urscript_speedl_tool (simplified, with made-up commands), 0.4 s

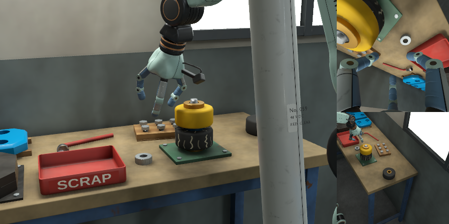R -35 222 944, -26 92 29, -85 -8 -52, 71, tips 0 -44 147, 37 21 147, -38 22 147. Base. Camera 377, -1 25 97, 100 2 0

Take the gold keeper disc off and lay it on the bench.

speedl(in_tool([-0.019, -0.149, -0.078, 0.16, 0.59, -0.02]), a=5)
rq_move(127)
set_thumb([0.000, 0.000, 0.000])
set_index([0.000, 0.000, 0.000])
set_middle([0.000, 0.000, 0.000])
set_base([0.000, 0.000, 0.000])
